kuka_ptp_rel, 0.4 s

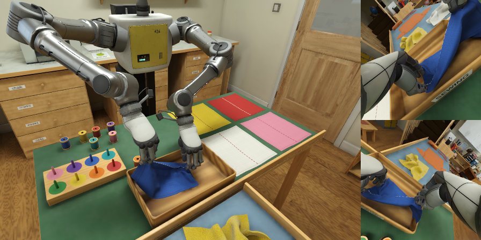R joints 94 69 -106 87 -99 38 -135, 714 -304 906, 0 0 -100, 100 4 0, 0, tips 18 45 134, 25 50 134, 8 54 135, -11 51 131. L joints 85 13 -96 77 49 -61 91, 708 -148 802, -1 0 -100, -99 15 1, 27, tips 15 -29 134, 25 -72 136, 7 -72 135, -11 -73 131. Torso joints 646. Base. Camera 1156 -494 1360, -69 47 -55, 55 84 4

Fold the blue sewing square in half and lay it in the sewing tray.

R: PTP_REL {A1 -0.05, A2 -0.03, A3 -0.04, A4 0.08, A5 -0.19, A6 -0.06, A7 0.21}
R: GRIP(0.2)
L: PTP_REL {A1 -0.36, A2 -1.10, A3 -1.60, A4 -1.46, A5 -0.31, A6 1.40, A7 0.94}
L: GRIP(26.6)
SET_torso({t1 -1.4})
